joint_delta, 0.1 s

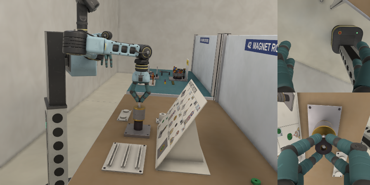R joints 77 129 -80 137 96 -84 -145, 229 -449 1020, 0 1 -100, -90 44 0, 5, tips 19 -11 130, 19 11 130, -19 10 130, -19 -10 130. L joints 93 99 -78 136 -80 101 -52, 309 350 1076, 0 0 -100, 0 -100 0, 112, tips 19 66 131, 19 -66 131, -19 -66 131, -19 66 131. Torso joints 742. Base. Camera -249 -1453 1314, 41 88 -23, 91 -41 5

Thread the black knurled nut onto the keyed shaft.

R497501490501492510500495t499507497i500488495m500489495r500511495 B500500500
